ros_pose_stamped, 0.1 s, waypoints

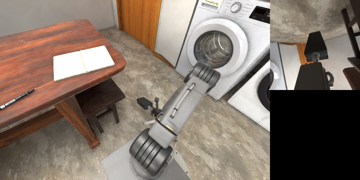R 338 -258 282, 79 -18 -58, 25 97 4, 0. Base. Head -35 50. Camera 3 108 1063, 53 -37 -77, -57 -82 0
pose: {position: {x: 0.3375, y: -0.2583, z: 0.2824}, orientation: {x: 0.121, y: 0.882, z: -0.039, w: 0.455}}
gripper: {position: 0.0000}
base: {forward: 0.0000, left: 0.0000, turn_left: 0.000}
head: {pan: -0.611, tilt: 0.873}

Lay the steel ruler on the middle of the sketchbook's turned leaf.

pose: {position: {x: 0.3603, y: -0.2551, z: 0.3174}, orientation: {x: 0.100, y: 0.857, z: -0.033, w: 0.505}}
base: {forward: 0.0000, left: 0.0005, turn_left: 0.000}
